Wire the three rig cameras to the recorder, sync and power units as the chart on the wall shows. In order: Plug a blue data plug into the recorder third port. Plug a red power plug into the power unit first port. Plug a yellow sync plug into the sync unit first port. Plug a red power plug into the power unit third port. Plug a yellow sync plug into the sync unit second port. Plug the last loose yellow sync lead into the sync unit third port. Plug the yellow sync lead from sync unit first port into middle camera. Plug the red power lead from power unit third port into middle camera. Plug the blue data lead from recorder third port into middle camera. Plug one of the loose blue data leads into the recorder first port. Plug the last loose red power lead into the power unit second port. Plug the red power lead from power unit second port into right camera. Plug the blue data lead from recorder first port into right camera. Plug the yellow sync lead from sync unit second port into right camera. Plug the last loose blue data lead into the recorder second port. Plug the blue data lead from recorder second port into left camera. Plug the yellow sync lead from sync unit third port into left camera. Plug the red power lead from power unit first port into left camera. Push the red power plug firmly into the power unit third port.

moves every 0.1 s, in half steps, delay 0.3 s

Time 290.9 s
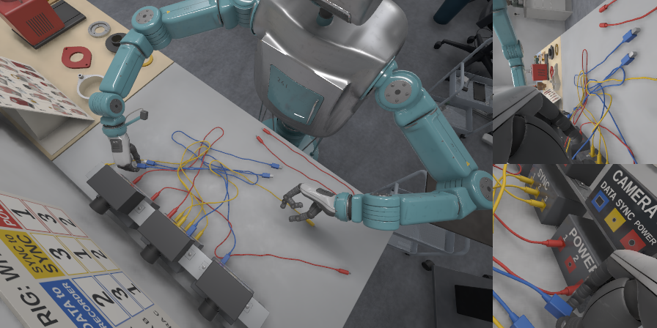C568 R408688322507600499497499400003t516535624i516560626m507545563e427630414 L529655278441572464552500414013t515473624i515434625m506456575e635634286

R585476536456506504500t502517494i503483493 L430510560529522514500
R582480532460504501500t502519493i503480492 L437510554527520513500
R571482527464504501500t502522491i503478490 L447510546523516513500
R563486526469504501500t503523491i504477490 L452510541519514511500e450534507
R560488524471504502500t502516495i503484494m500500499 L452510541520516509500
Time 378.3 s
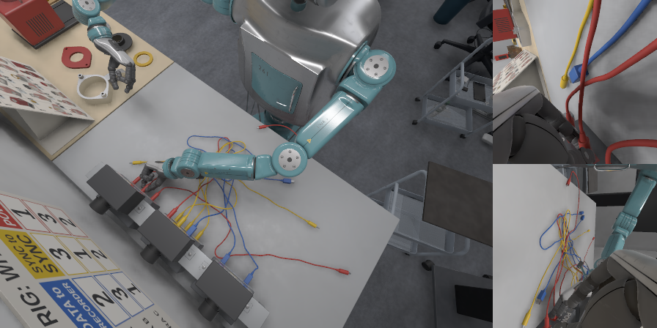C568 R399655377478572434595500469012t516528624i515566625m507543574e421615474 L418691304443556441566489426000t519463623i516443626m506455563e530645311

Lt498476490i506529486m500500499
L502498501500500500500
Lt500473488i507532483
Lt501469485i507534480
Lt500476490i505527487
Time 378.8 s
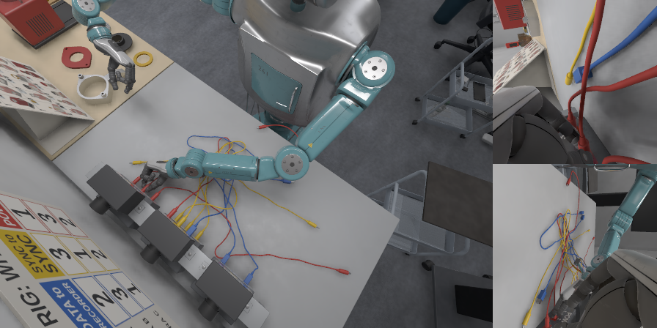C568 R399656377478572434595500469012t516528624i515566625m507543574e421615474 L418691304443556440571497430000t516463623i516443626m506455563e532650311

Lt500492498i502510497
Lt500501500i500499500
L500500500t500501500i499499500
Lt499502500i499499500
Lt500502500i500499500
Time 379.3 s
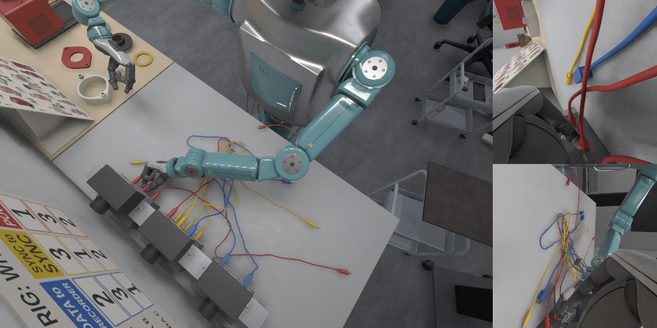C568 R399656377478572434595500469012t516528624i515566625m507543574e421615474 L418691304443556440571497429000t516464624i516443626m507455562e532650311

Lt500505500i500494499m500500502
Lt500506500i500493499m500500504
Lt500504500i500495499m500503506
Lm500500505
Lm500500503
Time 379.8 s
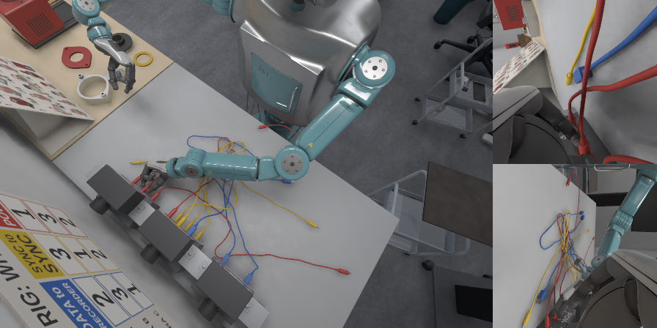C568 R399656377478572434595500469012t516528624i515566625m507543574e421615474 L418691304443556440571497429007t515469624i516437626m507455563e532650311

Lm500500502
Lm500500502
Lm500500502
L503498504m500500502
L516488514500506500500m500500502
L533476529500512500500m500500502
L555466542501520503500m500500502
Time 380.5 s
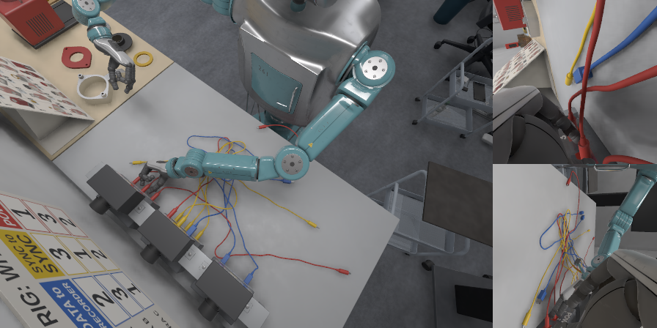C568 R399656377478572434595500469012t516528624i515566625m507543574e421615474 L418691304443556440571497429011t515472624i516434625m507456570e532650311

L573464552501530503500m500500502
L584470557502534501500
L588476557502536501500
L591484554504536502500
L594490553504534502500
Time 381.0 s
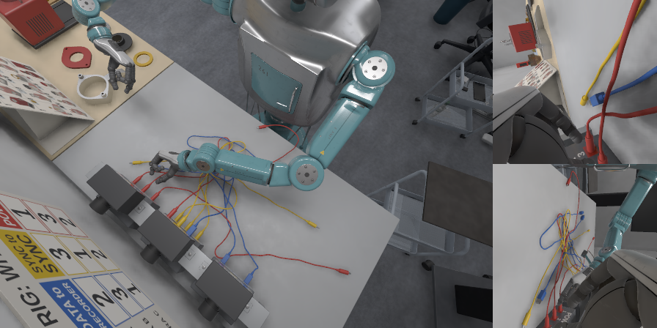C568 R399656377478572434595500469012t516528624i515566625m507543574e421615474 L429684313434555449560498420011t515472624i516434625m507457573e543650302

L595494552502528501500
L593498551502522501500
L593502551502514501500
L596506550
L596510550
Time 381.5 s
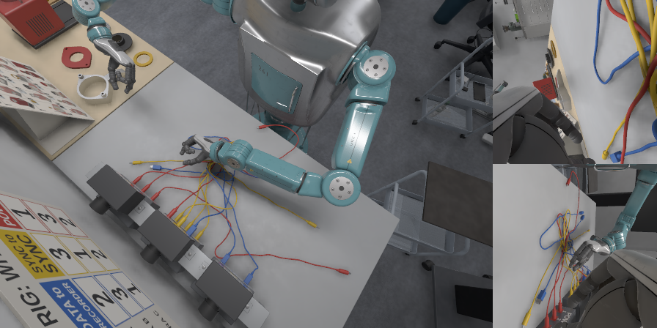C568 R399656377478572434595500469012t516528624i515566625m507543574e421615474 L452680328421555471534499406011t515472624i516434625m507457574e562644291

L595512547
L596514545
L594516545
L583518539
L568516530
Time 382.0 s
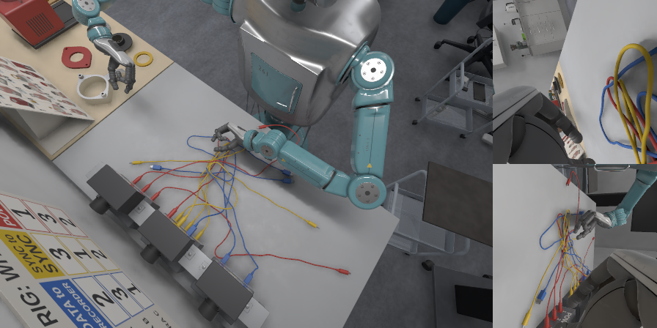C568 R399656377478572434595500469012t516528624i515566625m507543574e421615474 L475681340419554477528500404011t515472624i516434625m507457574e583651292

L541510517
hold
hold
hold
hold
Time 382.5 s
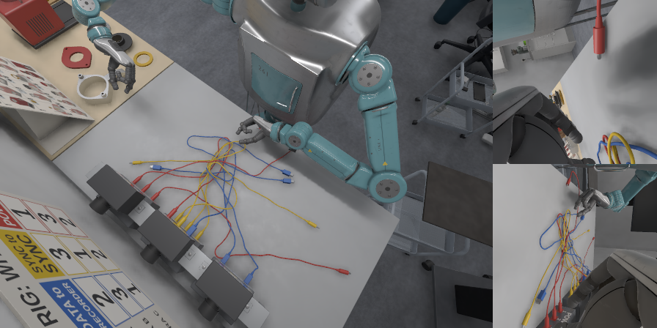C568 R399656377478572434595500469012t516528624i515566625m507543574e421615474 L497685350419554476528500404011t515472624i516434625m507457574e601655298

hold
R500502500 L500502500
Re501488498 Le501488503
R500502500e499478497 L500502500e503478508
Re500470496 Le506472512
R500504500e500468496 Le505470513
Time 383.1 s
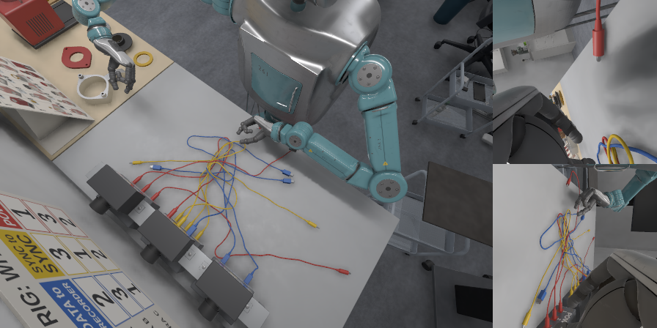C568 R399656377478572434595500469012t516528624i515566625m507543574e421615474 L497686350420555477528500404011t515472624i516434625m507457574e601655298

Re499464493 Le504468515
Re499464493 Le504468515
Re499466493 Le502468514
R500500500e499468493 L500500500e501470512
Re499472493 Le499476511
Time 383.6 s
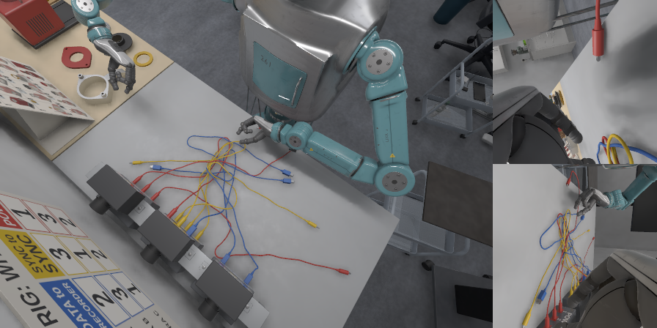C568 R399656377478572434595500469012t516528624i515566625m507543574e421607473 L497686350420555477528500404011t515472624i516434625m507457574e602648301

Re500480496 L500500500e500482509
R500498500 L500498500e500488504
hold
hold
hold
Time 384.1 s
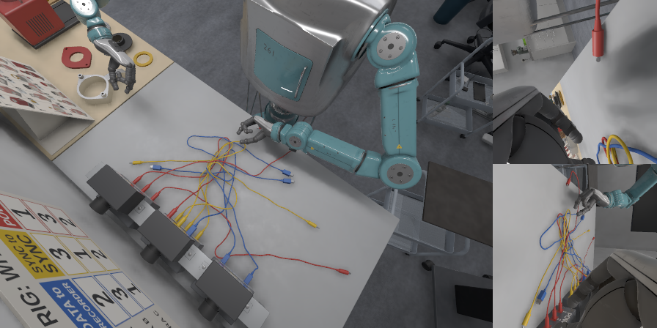C568 R399656377478572434595500469012t516528624i515566625m507543574e421600471 L497686351420555477528500404011t515472624i516434625m507457574e602641304

hold
R508478506 L493484486
R515454510500502500500 L493470477
R528434507499514502500 L524472500500502500500
R539426496498528504500 L562486532500504500500
R556430476497538505500 L579502553
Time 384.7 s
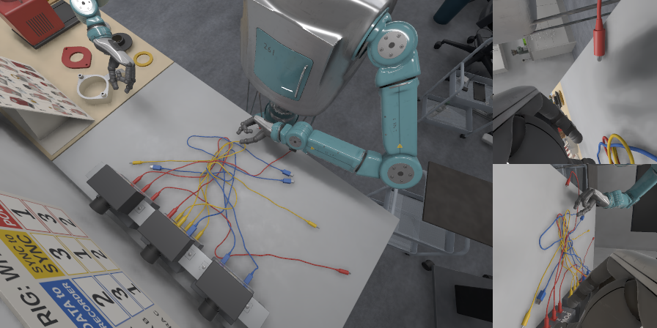C568 R399655377478572434595500469012t516528624i515566625m507543574e421599472 L497685350420555477528500404011t515472624i516434625m507457574e602639304

R565442456497540505500 L578516559499502502500
R561466442496536505500 L563522554500502500500
R552488441496532505500 L548522547500504500500
R546502440496530503500 L540522541
R540512439496530503500 L532522535
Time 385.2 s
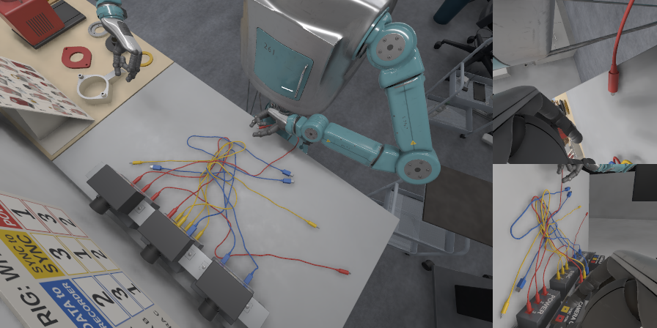C568 R410637374459570441584503446012t516528624i515566625m507543574e427597481 L511682357419554478526500403011t515472624i516434625m507457574e615638308

R536522438496530503500e464492426 L522520528
R534532434496532505500e464502408 L515516520
R532544427495538506500e466518375 L508510511
R533558421495542506500e474542355
R524570421495544506500 L500500500
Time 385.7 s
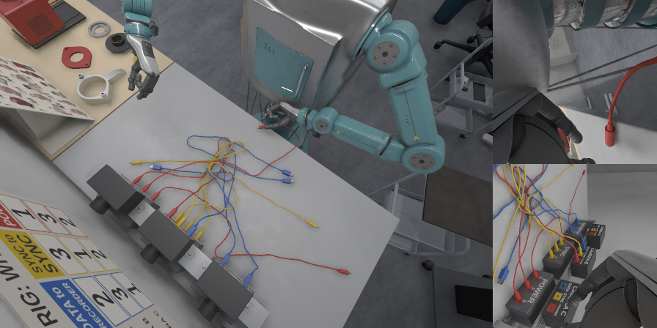C568 R421637360444567452568504427012t516528624i515566625m507543574e419596467 L521688367418554479525500403011t515472624i516434625m507457574e623641317

R517578426495544506500
R511586434495544506500
R504592440495546506500
R497596445497546507500e552572396
R493598455497542507500e560566411
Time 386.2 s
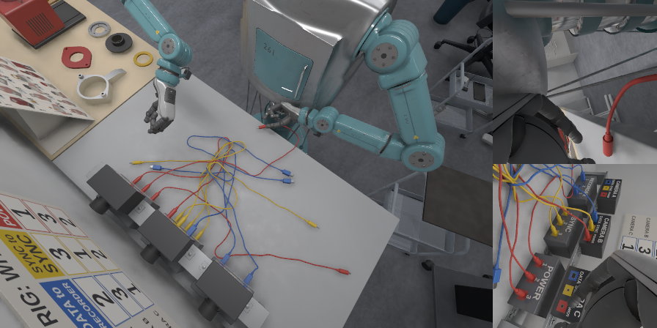C568 R429654339425562475535504406012t516528624i515566625m507543574e415607431 L522689369418554479525500403011t515472624i516434625m507457574e624642318

R488594465497538507500e559562431
R483586474497530505500
R484570483499518502500
R485552490
R490528498
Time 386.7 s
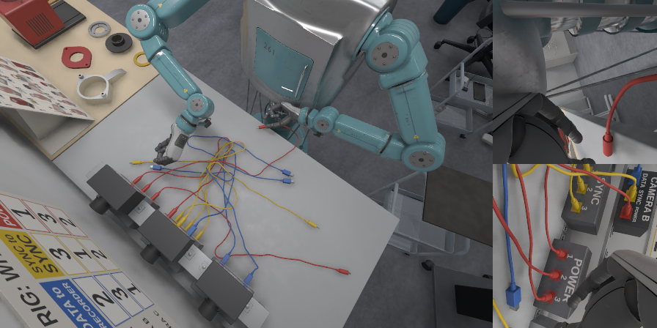C568 R429678326418557503497500400012t516528624i515566625m507543574e429626405 L522689369419554479525500403011t515472624i516434625m507457574e624642318

hold
hold
hold
L492516498498502499500
L486532496498504499500
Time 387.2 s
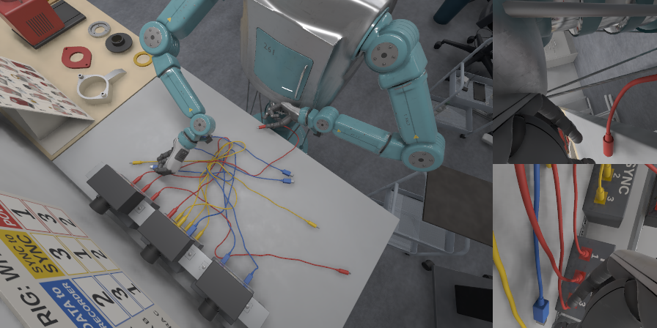C568 R426689323418556509489500401012t516528624i515566625m507543574e434632401 L522689369418554479525500403011t515472624i516434625m507457574e624642318

L488536497500504500500
L496532498
R500500500 L500522500501502498500
L500514500
L500506500500500500500
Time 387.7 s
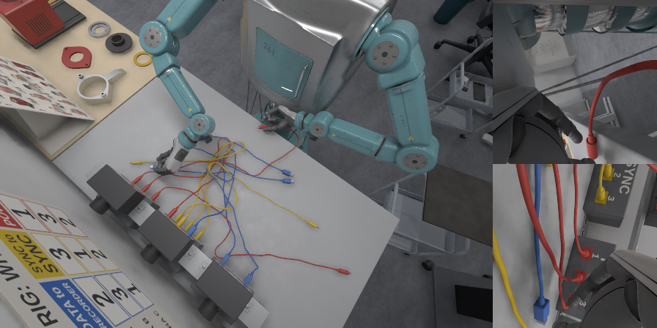C568 R426689323418556509489500401012t516528624i515566625m507543574e434632401 L520695369418554481522500403011t515472624i516434625m507457574e621644317

Lt500498500i500501500
Lt501488497i501510497m500500498
Lt502479494i503519494m500500497
Lt503479493i504521493m500500497
Lt502483494i503517494m500500497
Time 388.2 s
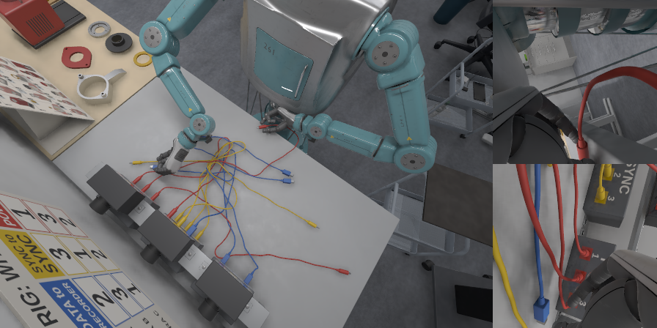C568 R426689323418556509489500401012t516528624i515566625m507543574e434632401 L520698369418554482522500402011t515472624i515434625m507457574e620645318

L501504498i502518493m500500497
Lt502482493i502518493m500500497
Li503519493m500500497
Lt503481493m500500497
hold
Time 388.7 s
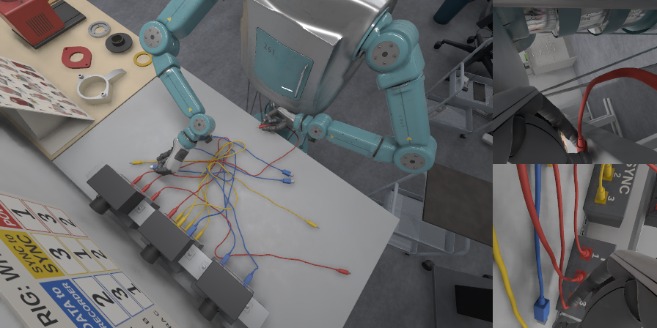C568 R426689324418556509489500401012t516528624i515566625m507543574e434632401 L520698369418554482522500402000t515463623i516441624m507457569e620645318

Lm500500497
hold
hold
Lm500499499
L499500497
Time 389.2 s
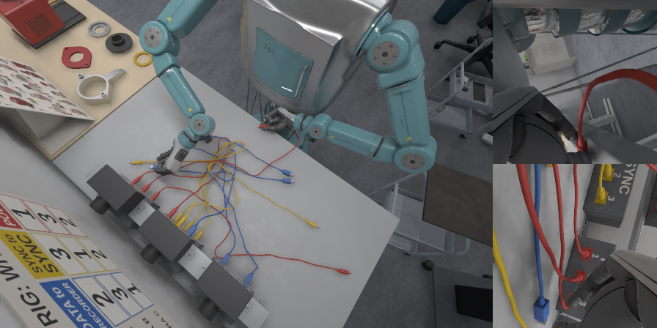C568 R426689323418556509489500401012t516528624i515566625m507543574e434632401 L520698369418554482522500402000t515463623i516441624m507456564e620645318

L499494497
L500484500
L500474500t502488496i502513495m499499499
L500466500t502495498i501507498
L500464500t502494498
L500476500
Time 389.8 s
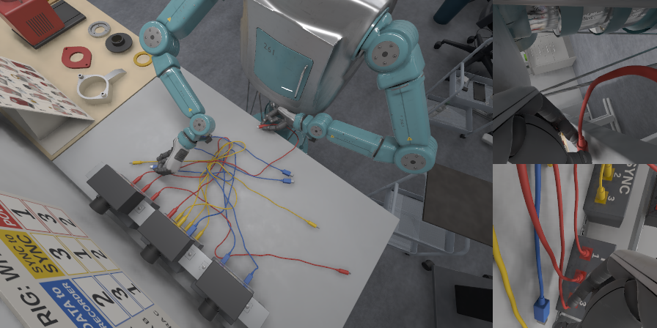C568 R426689323418556509489500401012t516528624i515566625m507543574e434632401 L520696369418555482522500402000t515463623i516441624m507456563e620644317

L500490500t501492498i501508498
hold
hold
R515518505 Lt501491498i502509497m500500501
R527534508500498500500
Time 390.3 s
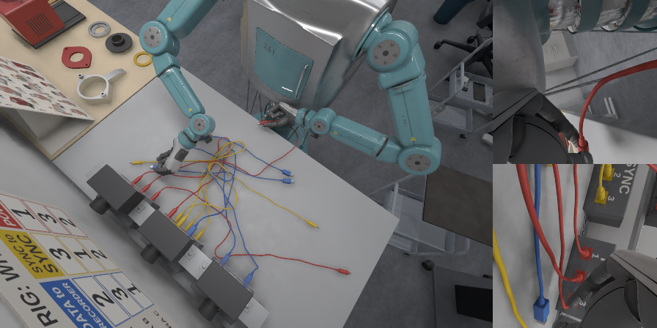C568 R426689323418556509489500401012t516528624i515566625m507543574e434632401 L520689369418555481522500402001t515464623i516441625m506455562e621642315

R522538506
R508530502502498501500
R502522501
R500514500
R500508500
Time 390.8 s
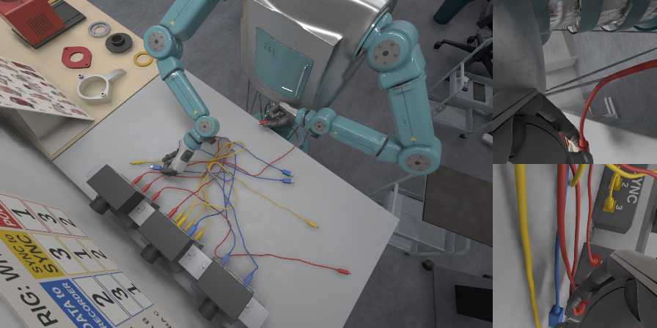C568 R430694324418556508490500401012t516528624i515566625m507543574e437636401 L520689369418555481522500402001t515464624i517441625m506455563e621642316

hold
hold
Rt502500500
hold
R495502496e501494494
R492502489t503500500e502492492
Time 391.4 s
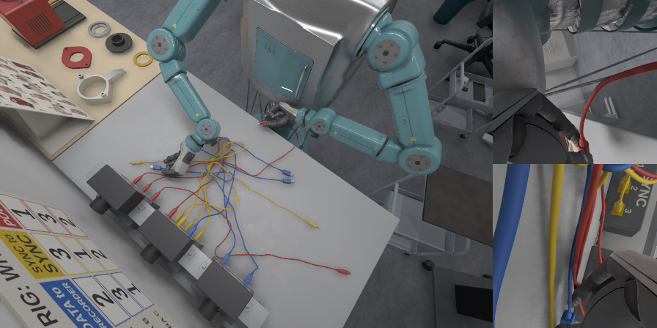C568 R430697324417556508490500400012t514528624i515566625m507543574e438637401 L520689369418555481522500402001t515464624i517441625m506455563e621642316

R485502490
R479502497i499500501
R472502502t504501500
R472502502t504501500
R481502502
hold
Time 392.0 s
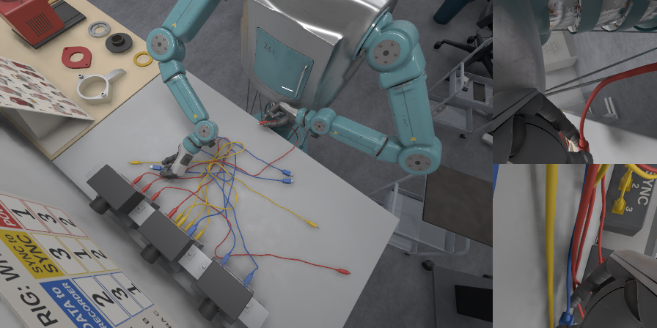C568 R428697323417556508491501400013t514527624i515566625m507543574e438636400 L520689369418555481522500402001t515464624i517441625m506455563e621642316

hold
Ri500501499
Rt502502500i501494499
Rt501504501i501493500
R495504502t500504500i500495500
Rt501505500i501495500
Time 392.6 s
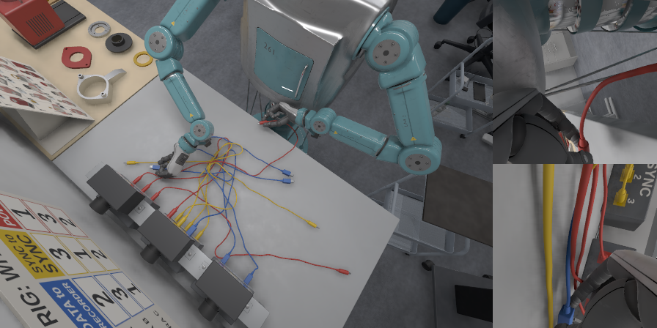C568 R425697323417556508491501400012t515527624i515565625m507543574e437635401 L520689369418555481522500402001t515464624i517441625m506455563e621642316

Rt501506500i500494500
Ri501496500
Rt503511497i502490496m500500499
Rt504522493i504479492m500500497
Rt504529489i505473488
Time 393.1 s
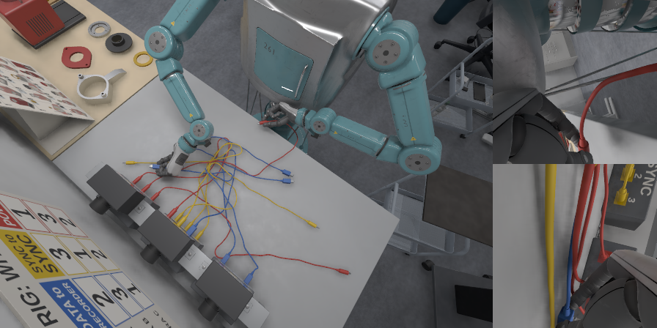C568 R424697323417556508490501400005t513530625i516558626m507543574e437635401 L520689369418555481522500402001t515464624i517441625m506455563e621642316

Rm500500497
Ri502473487m500500497
Rm500500497
Rm500500497
hold
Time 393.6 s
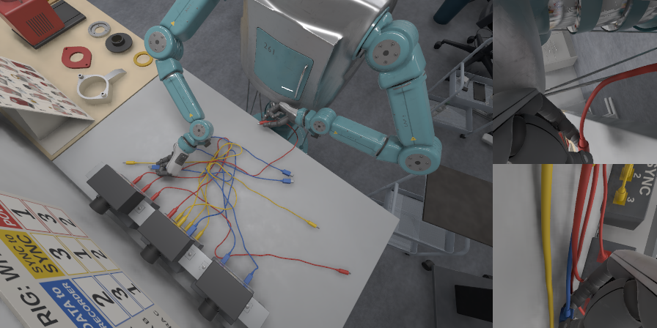C568 R424697323417556508491500400001t511533624i516556626m507543571e437635401 L520689369418555481522500402001t515464624i517441625m506455563e621642316

Rm500500497
hold
R499502502m500500497
R506500501
R515498501
R525496499t507524491i505476489m500501498
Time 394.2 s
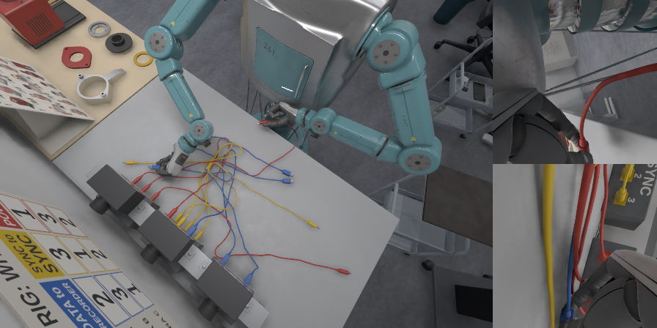C568 R424697323417556508491500400002t510533624i516556626m507544565e437635401 L520689369418555481522500402001t515464624i517441625m506455563e621642316

R530492497t506517495i503483494
R526484497t505514496i502486495m500501499
R521478499t505514496
R510468498
R504464500e488480497
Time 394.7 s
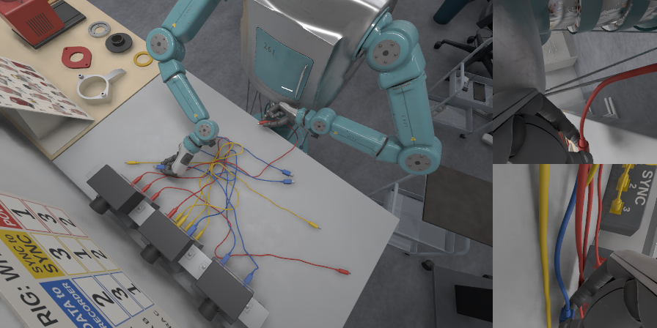C568 R430696323417556508490501400003t511533625i516557626m507545563e438636400 L520689369418555481522500402001t515464624i517441625m506455563e621642316

R500476500
hold
R500500500
hold
R500498500t505517495i503483494
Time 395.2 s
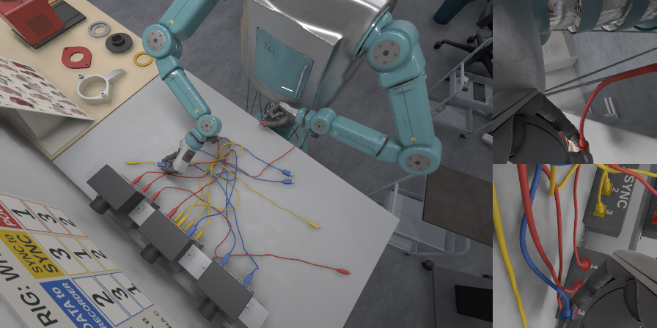C568 R431689323417556508490501400003t512533625i516557626m507545563e436633399 L520689369418555481522500402001t515464624i517441625m506455563e621642316

R501486498505496503500t505522493i504479491
R502474496513492506500i504478491
R502470496526486510500
R504472495535480514500t505523492
R506468492544474519500
R506466487550472521500 Lt502491497
R506466483552472520500e506452463
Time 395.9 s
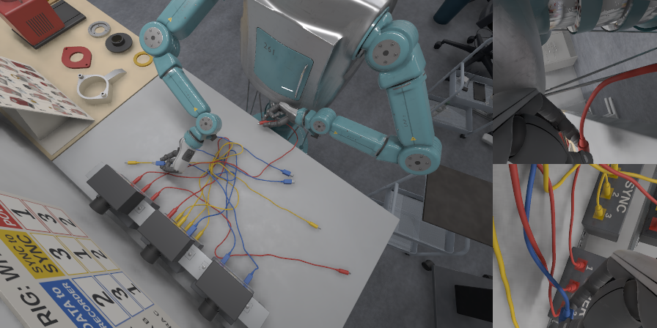C568 R432685322415551509496510401003t512533625i516556626m507545563e435630398 L520689369418555481522500402001t515464624i517441625m506455563e621642316

R507466481552470520500e511452463
R506468478552470520500t506524491i504476489e515456463
R504470478551470522500t506522493i504478491
R503474475553470523500i504478491
R500474471554470521500i504478491
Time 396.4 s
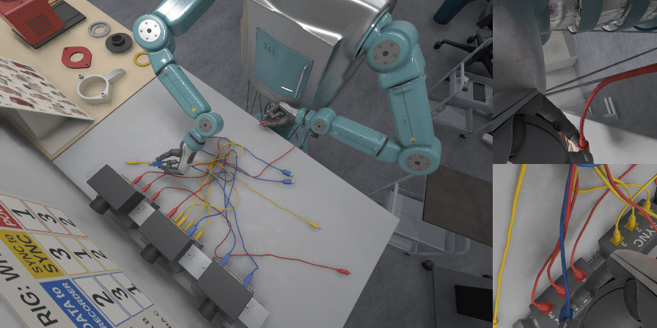C568 R433675319405531504514553416002t512533625i517556626m507545563e436619390 L520689369418555481522500402001t516463624i517441625m506455563e621642316

R498480468552470520500
R496484467550472521500t504524491i504475489
R492492470544474519500t505528489i505471486
R490496473537478515500t505531487i504468484
R487500476526484510500t507534484i506464480
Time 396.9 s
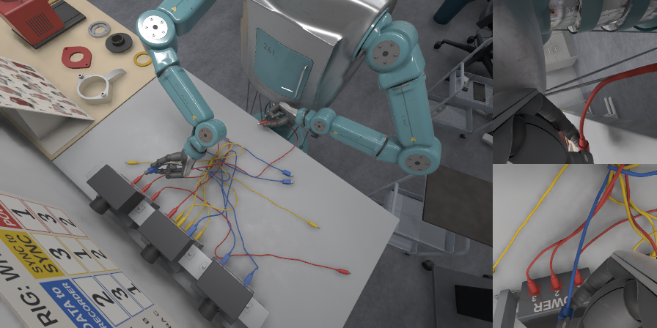C568 R433668312402515489518586452003t513533625i516557626m507545563e443610381 L520689369418555481522500402001t516463624i517441625m506455563e621642315

R486504478515492505500t506528489i505470486
R491504487507496503500t506521493i503478491m500501499
hold
Ri503477490
hold
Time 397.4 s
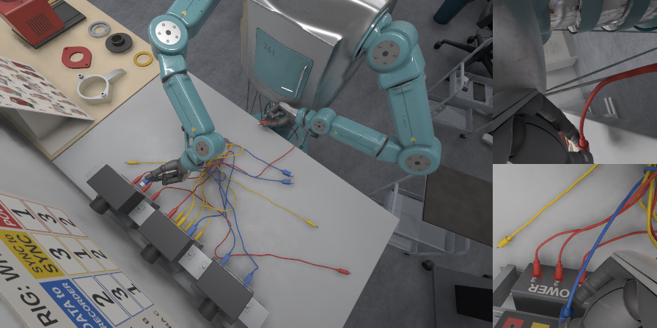C568 R430666303404507474511599487002t511534624i516557626m507545563e451610375 L520689369418555481522500402001t516463624i517441625m506455563e621642315

R498500499499500497500
R496498498495492491500
R493496497491486487500
R492496494494490490500t506523491i503475489m500499501
R493498492t506521492i503477490
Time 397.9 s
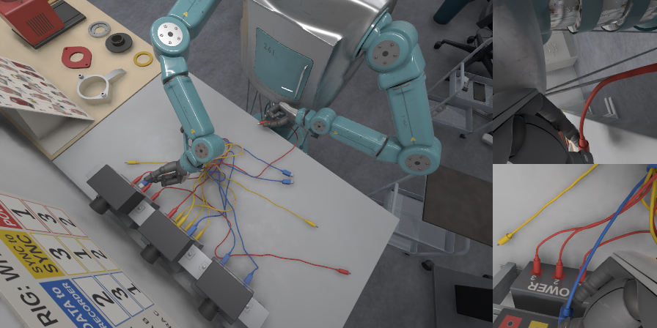C568 R430667303404507473510599488003t512534625i517557627m507546562e451610375 L520689369418555481522500402001t516463624i517441625m506455563e621642315

R494498490502498501500
R494498493504498502500
R495498496t506524492i505476490
R495498496t506528489i506472487
Rt506532487i506469484
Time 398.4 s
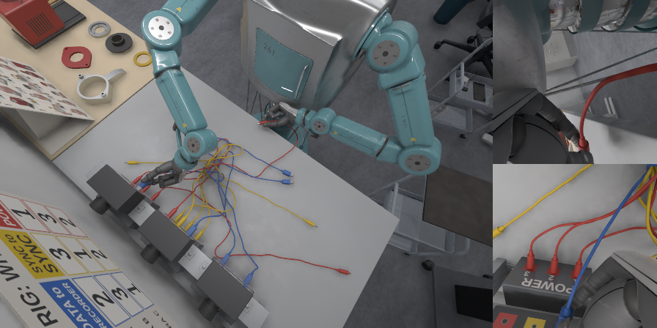C568 R429666301407512466518597485003t513533625i516556626m507545563e446608378 L520689369418555481522500402001t516463624i517441625m506455563e621642315

R495498496500500500500t506535484i507465481
Rt507538481i508462477
Rt508541478i509459474
R492498494506500501500
R489496490510498502500t508541479
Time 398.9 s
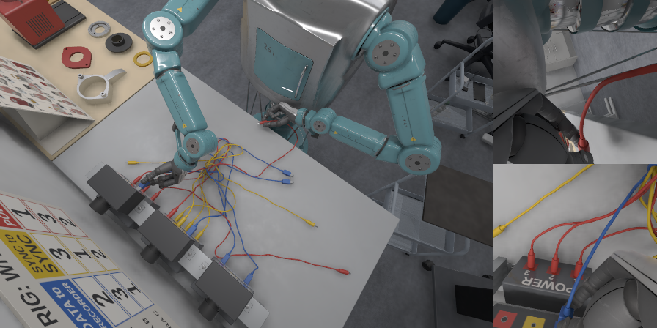C568 R429666300407512466518598487002t513533625i516556626m507545563e447608377 L520689369418555481522500402001t516463624i517441625m506455563e621642315

R489496490508498502500
hold
R495498496
hold
hold
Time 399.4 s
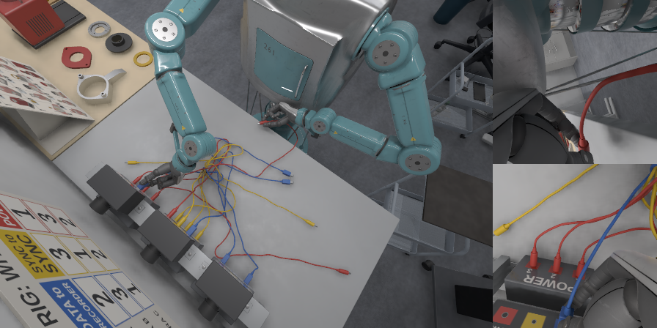C568 R428666300407513466517598491001t512534624i516556626m507545563e449608376 L520689369418555481522500402001t516463624i517441625m506455563e621642315

R493500492503500504500
R490500489506500507500e517512492
R489498490506500505500e513512495
R488498492
hold
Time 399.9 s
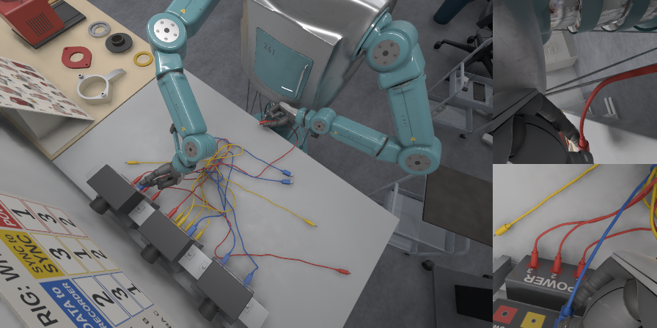C568 R428666299407513467516599493002t513534624i516556626m507545563e449609376 L520689369418555481522500402001t516463624i517441625m506455563e621642315

R490498493499498502500
hold
hold
R485498489503500504500
R483498485506500505500
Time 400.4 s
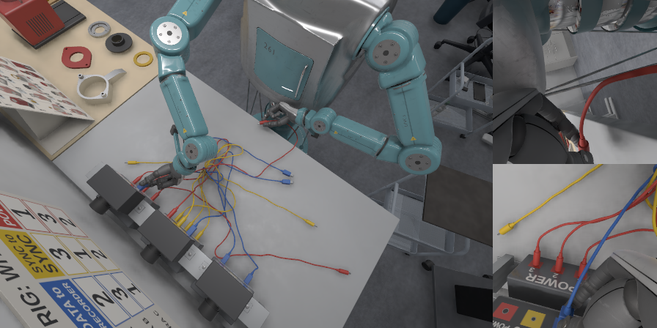C568 R428666299407512467514599496002t513534624i516556626m507545563e451610375 L520689369418555481522500402001t516463624i517441625m506455563e621642316

R485498489506498505500
hold
hold
R492498494494500499500e492510507
R495500497488502497500e482512514
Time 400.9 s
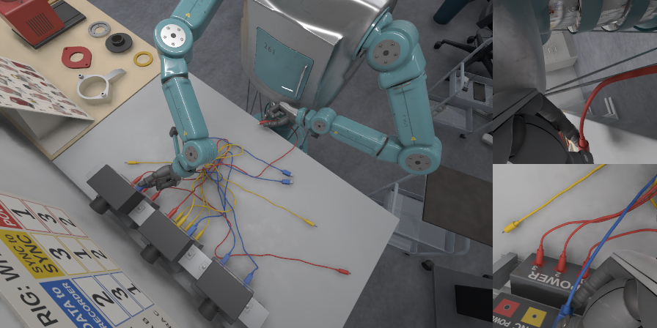C568 R427666298406511467512599499002t514534625i516556626m507545563e453611374 L520689369418555481522500402001t516463624i517441625m506455563e621642316

R499500502485502495500
R502500505486502496500e479508517 Li501510496
R503500504491500496500
R503500504496500498500t507535483i507464480
Rt508534484i507465481
